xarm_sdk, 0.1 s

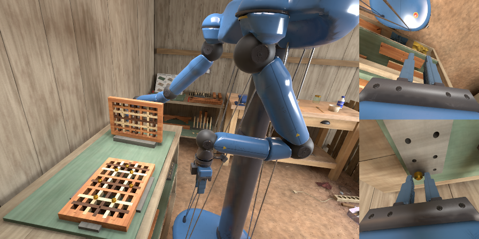R 611 -585 883, 48 -14 -87, 27 96 0, 25. L 183 198 942, 0 0 -100, 0 100 0, 24. Base. Camera 361 742 1472, -13 -91 -38, -99 11 6
right.set_servo_cartesian([611.4, -585.1, 882.6, -179.8, 30.1, 164.7])
right.set_gripper_position(229)
left.set_servo_cartesian([182.9, 197.9, 941.8, -179.8, 0.1, 180.0])
left.set_gripper_position(216)
base.move(0.0, 0.0, 0.0)

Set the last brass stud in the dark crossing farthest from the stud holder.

right.set_servo_cartesian([611.4, -585.2, 882.5, -179.8, 30.1, 164.7])
right.set_gripper_position(3)
left.set_servo_cartesian([182.9, 198.0, 942.1, -179.8, 0.1, 180.0])
base.move(0.1, 0.0, 0.0)
